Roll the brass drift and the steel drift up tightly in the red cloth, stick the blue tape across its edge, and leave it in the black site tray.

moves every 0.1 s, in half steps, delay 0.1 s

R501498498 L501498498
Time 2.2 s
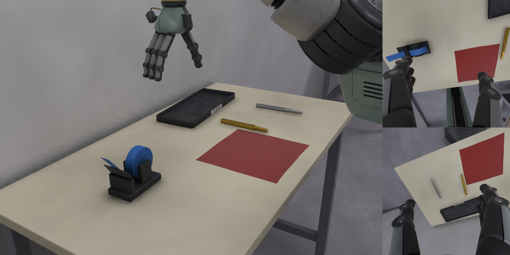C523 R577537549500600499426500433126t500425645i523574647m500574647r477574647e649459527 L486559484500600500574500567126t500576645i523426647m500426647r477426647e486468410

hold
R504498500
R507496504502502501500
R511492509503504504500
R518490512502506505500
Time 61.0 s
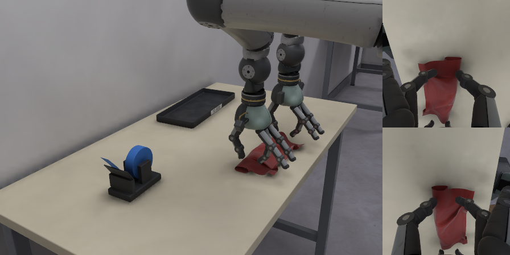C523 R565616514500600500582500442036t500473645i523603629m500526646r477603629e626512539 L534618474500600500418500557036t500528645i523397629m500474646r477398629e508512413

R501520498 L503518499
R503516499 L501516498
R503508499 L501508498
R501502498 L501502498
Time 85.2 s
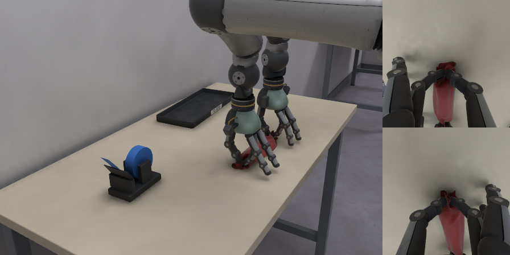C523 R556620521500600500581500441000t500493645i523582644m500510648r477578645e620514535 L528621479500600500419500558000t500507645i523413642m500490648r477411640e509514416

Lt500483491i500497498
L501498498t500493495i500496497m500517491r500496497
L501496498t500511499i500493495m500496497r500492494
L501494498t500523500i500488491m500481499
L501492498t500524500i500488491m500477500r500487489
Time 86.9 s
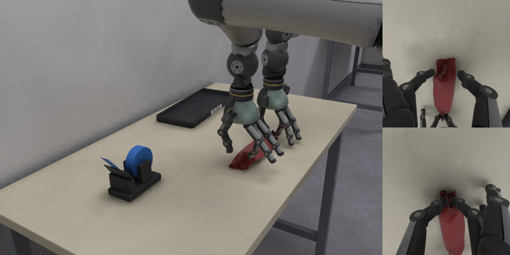C523 R556620521501600500581500441000t500493645i523582644m500510648r477578645e620514535 L526614478500600500419500558044t500532645i523398629m500470646r477397629e509510414

L500486500
L498486499499500502500
L499486497
L499488497
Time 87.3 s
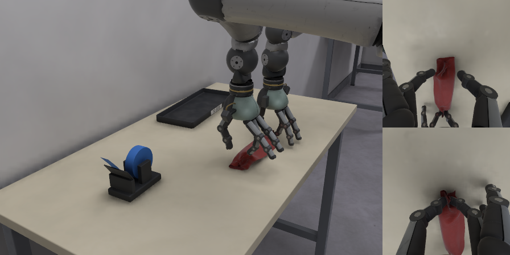C523 R556620521501600500581500441000t500493645i523582644m500510648r477578645e620514535 L526611478500600500419500558044t500532645i523398629m500470646r477397629e509509413

hold
hold
L503498499
hold
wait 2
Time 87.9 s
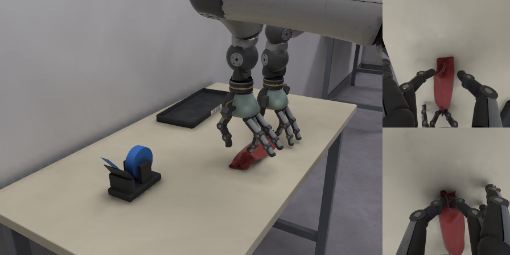C523 R556620521501600500581500441000t500493645i523582644m500510648r477578645e620514535 L526610478500600500419500558044t500532645i523398629m500470646r477397629e509508413

L500498500
hold
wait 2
L507514499
L512532502
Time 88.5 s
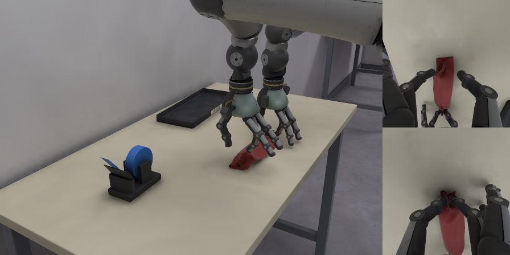C523 R556620521501600500581500441000t500493645i523582644m500510648r477578645e620514535 L526610478500600500419500558044t500532645i523398629m500470646r477397629e509508413

L514542503
L512540502501500498500
L509532500
L505524498
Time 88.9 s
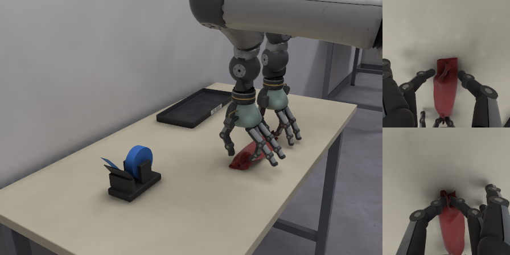C523 R556620521501600500581500441000t500493645i523582644m500510648r477578645e620514535 L528618479500600500419500558044t500532645i523398629m500470646r477397629e509513416

L503518499
L501514498e502506505
L501508498e503502506
hold
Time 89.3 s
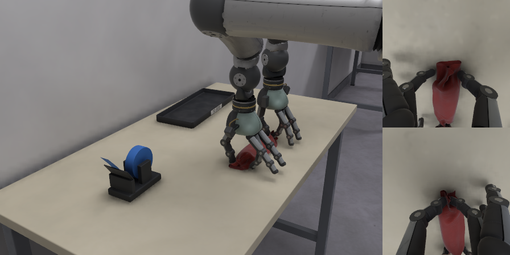C523 R556620521501600500581500441000t500493645i523582644m500510648r477578645e620514535 L528623479501600500419500558044t500531645i523398629m500470646r477397629e510516417

hold
hold
L500502500t500497500m500503500
L499502502t500495500m500504500
L497502501m500504500
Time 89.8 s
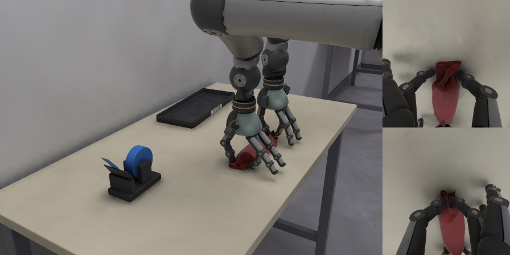C523 R556620521501600500581500441000t500493645i523582644m500510648r477578645e620514535 L528623479500600500419500558043t500530645i523398629m500470646r477397629e510515417

L497502501t500495500m500504500
L497502501t500495500m500504500
Lt500496500m500504500
L500502500t500496500m500504500
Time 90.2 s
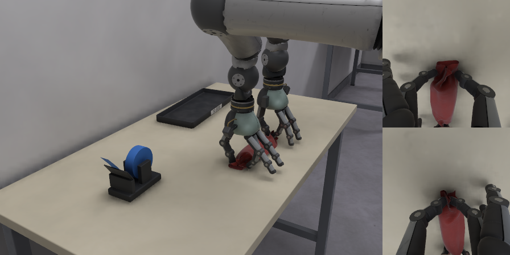C523 R556620521501600500581500441000t500493645i523582644m500510648r477578645e620514535 L527623480500600500419500558033t500526645i523398629m500475646r477397629e510515417

L499502502t500496500m500504500
L497502501t500496500m500504500
L497502501t500496500m500504500
Lt500496500m500504500
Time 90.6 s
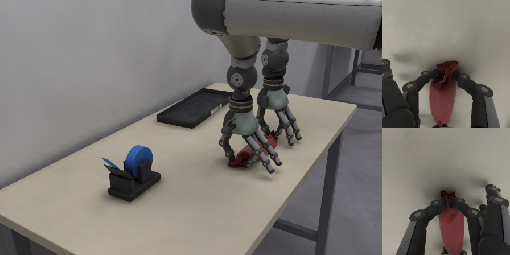C523 R556620521501600500581500441000t500493645i523582644m500510648r477578645e620514535 L526623481500600500419500559025t500522644i523398629m500479646r477397629e510515417

L497502501500500500500t500496500m500504500
L497502501m500504500
L497502501t500496500m500504500
L497502501m500504500
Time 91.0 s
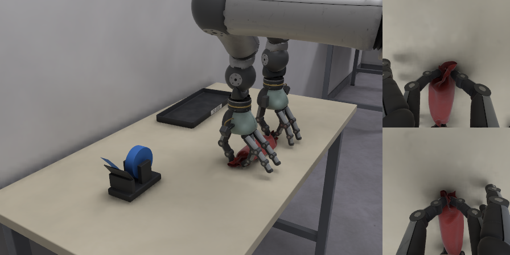C523 R556620521501600500581500441000t500493645i523582644m500510648r477578645e620514535 L526623481500600500419500559018t500518644i523398629m500482646r477397629e510515418

L497502501t500496500m500504500
L497502501m500504500
L496502503t500497500m500505500
L496502503t500496500
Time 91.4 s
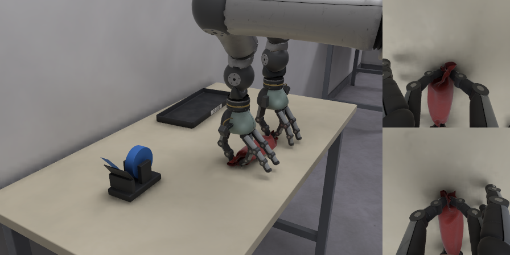C523 R556620521501600500581500441000t500493645i523582644m500510648r477578645e620514535 L525623482500600500419500559012t500514644i523398629m500485646r477397629e510515418

L496500503500500500500t500497501m500505500
R500490500496500495500 L497488501496500495500t500497501m500505500
R497480501492500489500 L495476502492500489500t500496501m500505500
R493474505490500485500 L493468505490500485500t500495500m500506500
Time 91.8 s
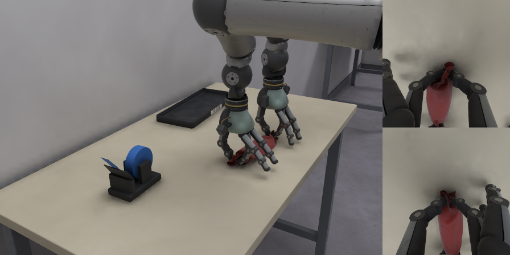C523 R556620521502600499581498441000t500493645i523582644m500510648r477578645e619514535 L524622482502600499419502559005t500511645i523398629m500489647r477397629e511515419

R489474508489500483500 L493466505488500484500t500494500m500506500
R488476509489500483500 L491470504488500484500t500494499m500508499
R487478507489500487500 L493478505490500485500t500493499m500509498
R492486502 L496486503t500494497i500500501m500511495r500501501
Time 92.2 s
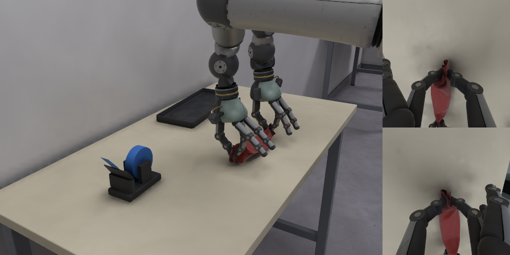C523 R554615523514599491580483442000t500493645i523582644m500510648r477578645e612513529 L522616483514599491420516558001t500508646i523398629m500490649r477397629e513513422

R500494500499500497500 Lt500487494i500504503m500521490r500505504
Lt500481490i500506505m500529484r500506505
R504496497 Lt500480490i500509507m500531483r500506505
Li500506504r500506505
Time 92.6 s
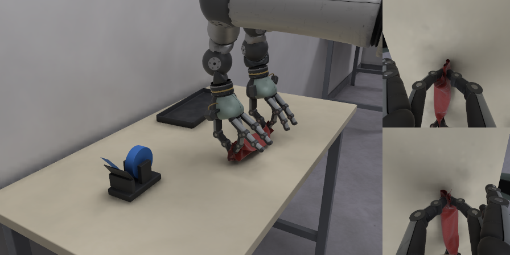C523 R552613523517598488579479442000t500493645i523582644m500510648r477578645e608513526 L522615484517598488421521557000t500508646i523403634m500490649r477401632e514513424

Li500503502r500506505
Lr500507505
Li500499499r500507504
Lr500507504
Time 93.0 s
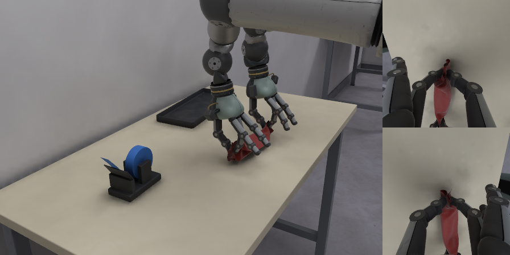C523 R552613523517598488579479442000t500493645i523582644m500510648r477578645e608513526 L522615484517598488421521557000t500508646i523413641m500490649r477408638e514513424

Lr500507504
Lr500507504
Lr500506503
Lr500504502
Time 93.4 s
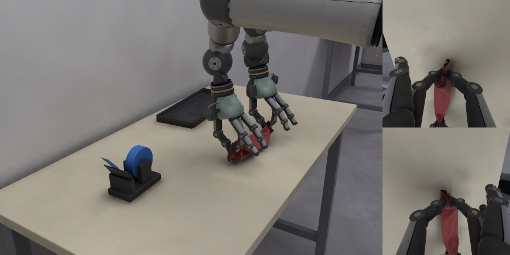C523 R552613523517598488579479442000t500493645i523582644m500510648r477578645e608513526 L522615484517598488421521557000t500508646i523416643m500490649r477417643e514513424

Lr500503501
Lr500503501
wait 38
R504494497 L501494498
R507482495503500504500 L505482496503500504500
R513472493506500510500 L511470492506500510500
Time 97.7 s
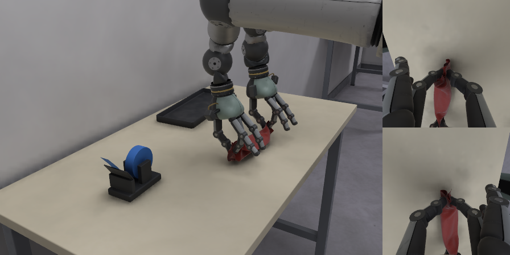C523 R552613523517598488579479442000t500493645i523582644m500510648r477578645e608513526 L522615484517598488421521557000t500508646i523416643m500490649r477423645e514513424

R521474487 L522474485
R527484481502500505500e526480519 L531484478503500504500
R531494478e517474510 L531494476
R530500480 L527500476
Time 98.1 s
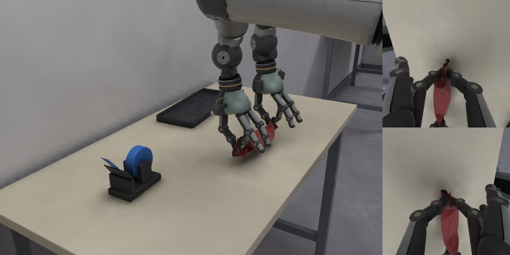C523 R556609520512599491580485442000t500493645i523582644m500510648r477578645e615508531 L526610481512599491420515558000t500508646i523416643m500490649r477423645e512510419

R522510485498500495500 L520512484497500496500
R511522492494500490500 L510522494493500492500
R496526503 L495526504495500493500
R487526511497500496500 L485526510497500496500
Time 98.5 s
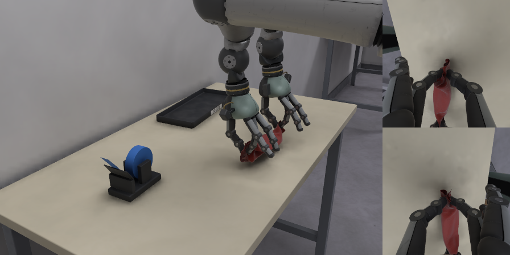C523 R560612517516598489579481442000t500493645i523582644m500510648r477578645e616508531 L530613478515598489420518558000t500508646i523416643m500490649r477423645e511512419

R481520514 L479520513
R477518517 L477516517
R474516518 L476516519
R474516518 L474516518500500500500
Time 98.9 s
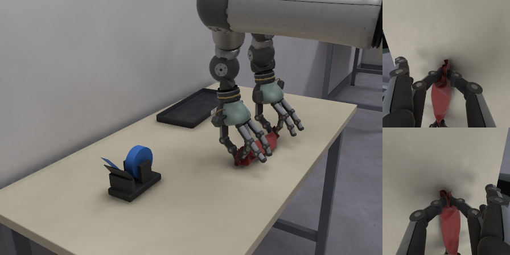C523 R556617521517598488579479442000t500493645i523582644m500511648r477578645e610512527 L525618481517598488421521557000t500508646i523416643m500490649r477423645e513515423

R477516517500500500500 L474516518
R479512518 L477514517
R488508509 L487508511
hold
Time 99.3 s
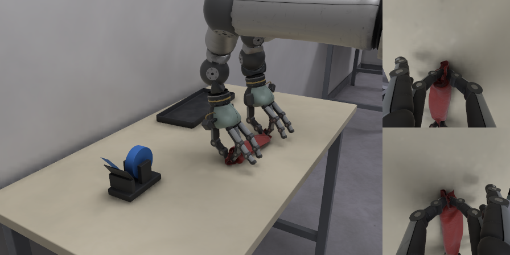C523 R550621525518598488579479442000t500493645i523582644m500511648r477578645e605516522 L520622485517598488421521557000t500508646i523416643m500490649r477423645e516518428

R503498499
hold
hold
hold
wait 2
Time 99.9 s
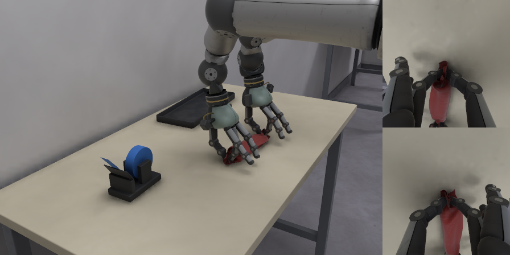C523 R550621525517598488579479442000t500493645i523582644m500511648r477578645e604517521 L519622486517598488421521557000t500507646i523416643m500490649r477423645e516518428

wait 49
R503498499 L501498498t500481490i500497498
Rt500509494i500504497m500480489r500505498 L501496498t500489493i500493496m500522488r500494497
R503496499t500493498i500513491m500499496r500516491 Lt500505498i500486490m500502495r500484491
R504490497t500481500i500515490m500513499r500518489 L504492497t500518499i500481486m500486498r500484491
R504476497t500480500i500514490m500517500r500518487 L504476497t500520500m500482499r500483489
R504460497t500483501i500510492m500516501r500511492 L502458497502500501500t500517500r500487491
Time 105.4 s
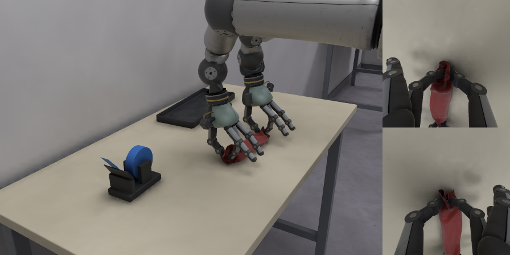C523 R550620525517598488579479442014t500484644i523595635m500515646r477593636e604516522 L519621486517598488421521557013t500516645i523404635m500485646r477408637e516518428

R511450497506500510500t500492500m500508500r500507495 L506450490507500508500t500509500i500496496m500492500e485460473
R518448492513500518500m500502500 L509450480513500518500t500503500i500497497m500498500
R521460491517500523500 L513462477515500522500
R519478490515500522500 L513476480516500520500r500498498
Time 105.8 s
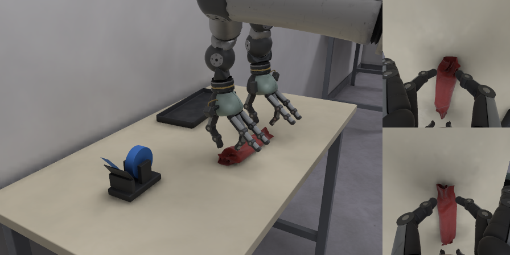C523 R552610524509599494580490441036t500472645i523602629m500526646r477602630e612508528 L520611484508600494419510558037t500528645i523400632m500474647r477399631e513510421

R510492494508500514500 L507492488511500513500
R503498499r500501499 L502498497
hold
hold
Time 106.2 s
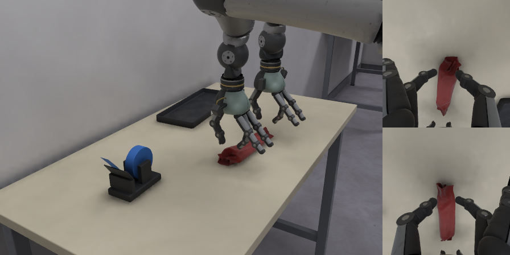C523 R553608524500600500581500441036t500472645i523602629m500526646r477602630e620505534 L521609482500600501419500559036t500528645i523400631m500474647r477399631e509507415

hold
hold
Rr500502498
R501498498 L502498497
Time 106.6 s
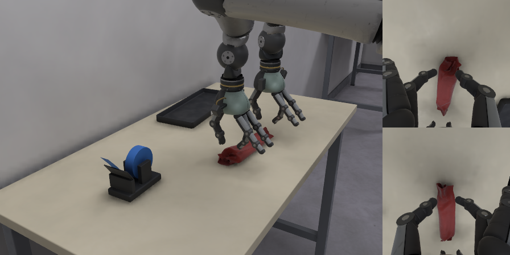C523 R553608524501600500581500441036t500472645i523602629m500526646r477601630e620505534 L521609482500600501419500559036t500528645i523400631m500474647r477399631e509507415

hold
hold
hold
L477486483503514506500t500497500i500498498m500503500r500498498
L450476466508530511500t500496499m500505499r500499499
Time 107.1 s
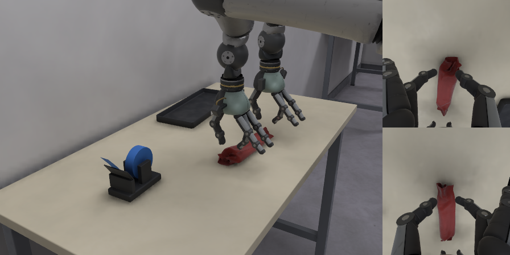C523 R553608524501600500581499441036t500472645i523602629m500526646r477601631e620505534 L521609482501600501419500559036t500528645i523400631m500474647r477399631e509507415

L432470453513540514500t500498500m500501500r500498498
L427468450516544513500t500498499m500502499r500498498
L425466449517544511500t500499500m500500501r500497497
L423466448517546511500
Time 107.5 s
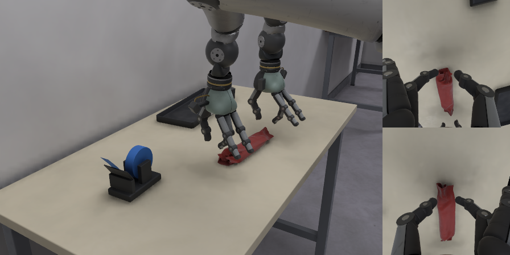C523 R553608524501600500581499441036t500472645i523602629m500526646r477601631e620505534 L507604474493599510438488578031t500525645i523400632m500477646r477400631e505502399

L424468451517546510500e492492395
L423466450520546509500r500496496e498496392
L423466450521546507500
L421464449522546505500m500500499r500497498
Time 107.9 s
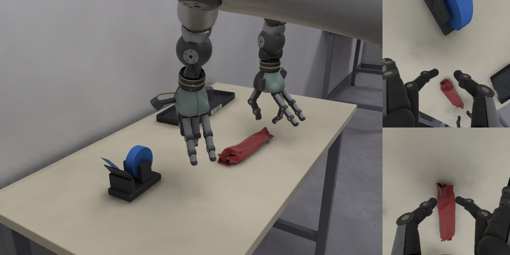C523 R553608524501600500581499441036t500472645i523602629m500526646r477601631e620505534 L490597463492596526469473591030t500524645i523401632m500477647r477400631e502500375

L420466451520546504500
L421464454521546503500e508522445
L423466453521546500500e505518466
L420466451521546500500
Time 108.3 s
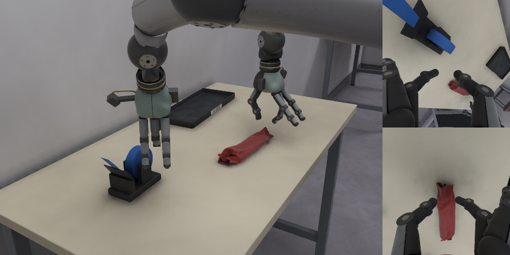C523 R553608523501600500581499441036t500472645i523602629m500526646r477601631e620505534 L472590453501591542500458591030t500524645i523401632m500477646r477398630e504504357

L420466451520546497500
L422468452519544495500
L431472459517540494500
L440474464515534494500e482504611
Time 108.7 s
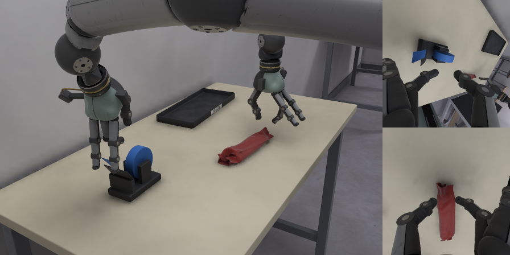C523 R553608523501600500581500441036t500472645i523602629m500526646r477601631e620505534 L455583442520583552528445579030t500524645i523401632m500477646r477397629e504504360

L463478480510522499500e492508589
hold
hold
hold
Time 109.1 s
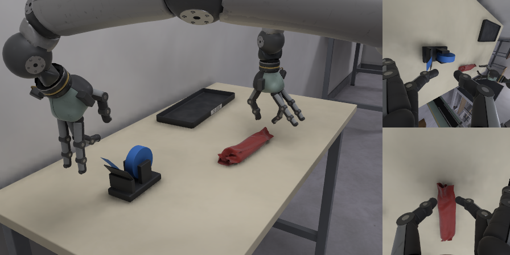C523 R553609524501600500581499441036t500472645i523602629m500526646r477601631e620505534 L446580437531579553539438568030t500524645i523401632m500477646r477397629e502504375

hold
hold
L503498504
L504498505
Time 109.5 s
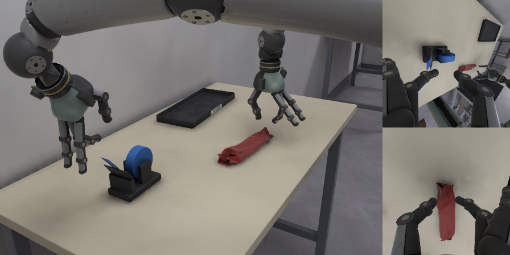C523 R553608524501600500581499441036t500472645i523602629m500526646r477601631e620505534 L446580437530579554539438569030t500524645i523401632m500477646r477397629e502504374

hold
hold
hold
hold
L500516484
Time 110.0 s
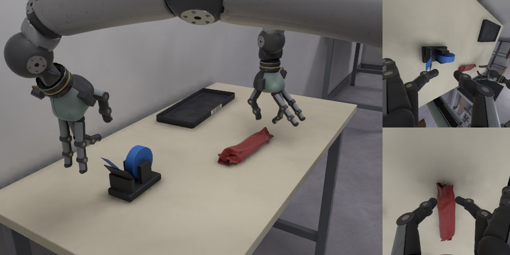C523 R553608524501600500581499441036t500472645i523602629m500526646r477601631e620505534 L446580438530579554539439569030t500524645i523401632m500477646r477397629e502504375

L495536468
L493548464
L496550470501502498500
L504542489
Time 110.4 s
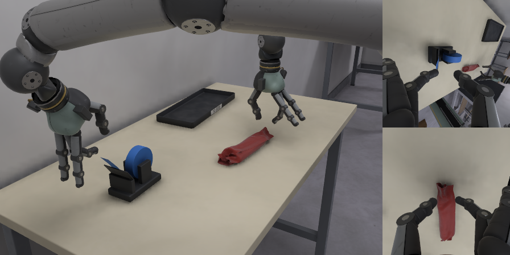C523 R553608524501600500581499441036t500472645i523602629m500526646r477601631e620505534 L445587432530579553539439569030t500524645i523401632m500477646r477397629e501508374

L512534507
L515526518
L515522515
L509510509
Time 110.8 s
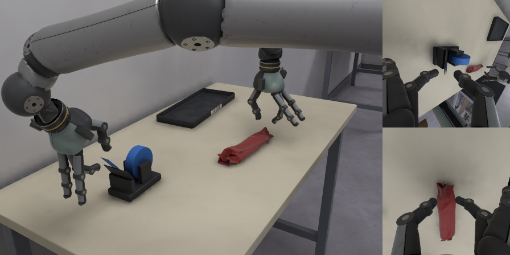C523 R553608524501600500581499441036t500472645i523602629m500526646r477601631e620505534 L446595432532579553539438568030t500524645i523401632m500477646r477397629e501513374

hold
hold
hold
hold
hold
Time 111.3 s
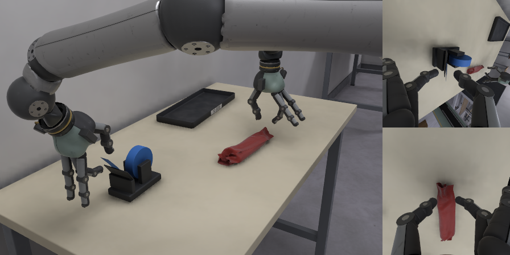C523 R553608524501600500581499441036t500472645i523602629m500526646r477601631e620505534 L446597434531579553539438568030t500524645i523401632m500477646r477397629e501514374

L505496498
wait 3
Lt500497500m500503500
Lt500495500m500504500
hold
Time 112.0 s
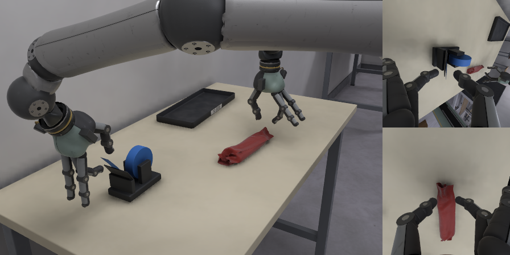C523 R553608524501600500581499441036t500472645i523602629m500526646r477601631e620505534 L446597433531579553539438568028t500523645i523401632m500478646r477397629e501513374

Lt500495500m500504500
Lt500495500m500504500
Lt500495500m500504500
Lt500495500m500504500
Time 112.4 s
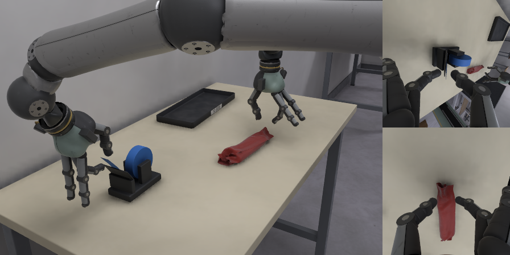C523 R553608524501600500581499441036t500472645i523602629m500526646r477601631e620505534 L447597433531579553539438568017t500518645i523401632m500483646r477397629e501513374

Lt500495500m500504500
Lt500495500m500504500
Lt500495500m500504500
Lt500495500m500504500
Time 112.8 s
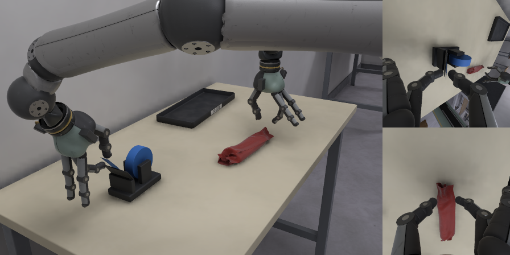C523 R553608524501600500581499441036t500472645i523602629m500526646r477601631e620505534 L447597433531579553539438568007t500512645i523401632m500487646r477397629e501513374

Lt500495500m500504500
Lt500496500m500504500
Lt500497500m500504500
Lt500495500m500505500
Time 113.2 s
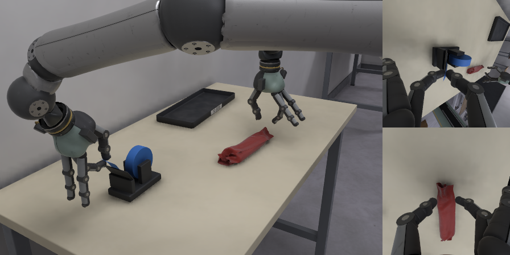C523 R553608524501600500581499441036t500472645i523602629m500526646r477601631e620505534 L447597433531579553539438568000t500508645i523401632m500491647r477397629e501513374

Lt500494500m500506500
L504492500m500507499
L505486503t500494497m500508497r500501501
L509480505t500490495i500499499m500514494r500504504
L509476505t500487493i500503502m500519491r500506505
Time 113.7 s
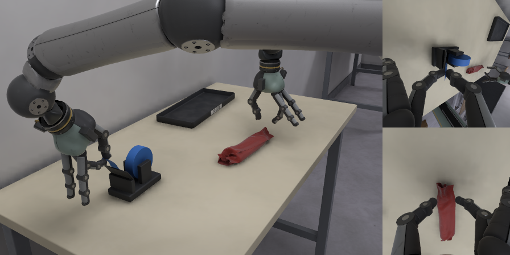C523 R553608524501600500581499441036t500472645i523602629m500526646r477601631e620505534 L447595434531579553539438568000t500507647i523401632m500491649r477398629e501513373

L506466506i500506505r500506505
L506456506i500506504r500506505
L509452505t500488495i500504503r500506505
L510454508i500503502r500507505
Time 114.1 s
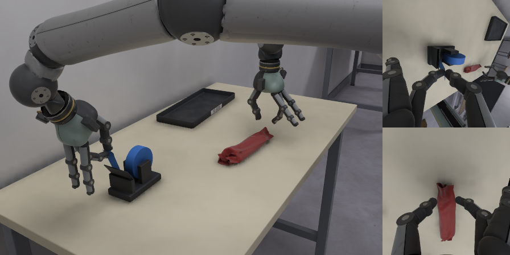C523 R553608524501600500581499441036t500472645i523602629m500526646r477601631e620505534 L448591436531579553539438568000t500506646i523407638m500490649r477404635e501509372

L508454507i500505503
L504448505i500503502
L519456515495492502500i500503502r500504502
L549476536488478505500i500503502r500504502
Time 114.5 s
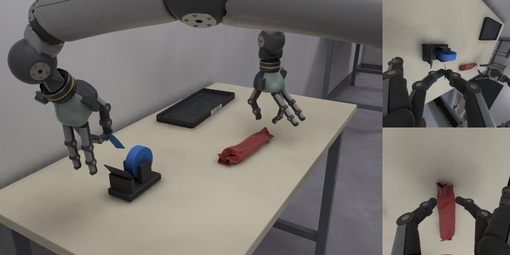C523 R553608524501600500581499441036t500472645i523602629m500526646r477601631e620505534 L448580437531578554539438568000t500505646i523412641m500490649r477411640e502504372

L571494553484466507500i500502501r500505503
L580502563482460508500r500505503
L583508569481456505500
L584512572482454504500i500501501r500502501
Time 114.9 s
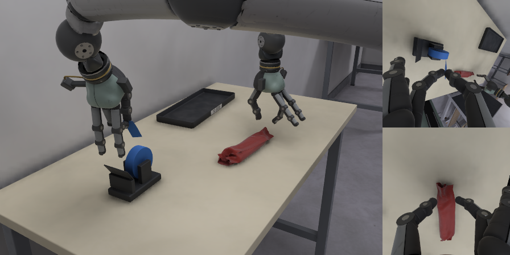C523 R553608523501600500581499441036t500472645i523602629m500526646r477601631e620505534 L460578447516585550525448582000t500505646i523415642m500490649r477416643e504504358

L584514572480454503500i500502501
L581512568478456502500i500501500
L582512571478456499500i500498499r500501500
L582514571479454497500i500501500
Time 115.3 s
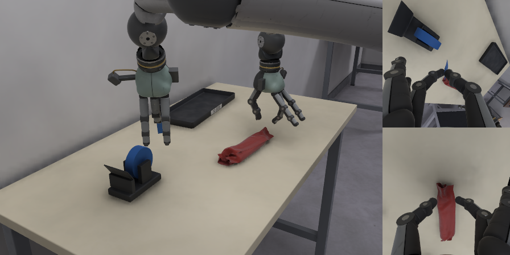C523 R553608524501600500581499441036t500472645i523602629m500526646r477601631e620505534 L477581462499592539497461592000t500505646i523416643m500490649r477418644e503503364

L582514571480454496500i500502501r500502500
L582514571481454494500i500501500r500503501e510486629
L578512569482454492500i500502501e523482632
L581512568481454489500e538474638
